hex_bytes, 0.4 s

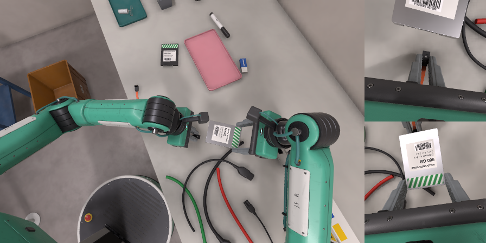R 144 560 110, -45 88 11, 23 0 97, 69. L 13 629 130, 42 90 -8, -19 1 -98, 13. Camera 666, -4 96 28, 100 4 0

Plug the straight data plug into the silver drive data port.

8057F97FE80080080076F93B72D5A27D57E787AFFF
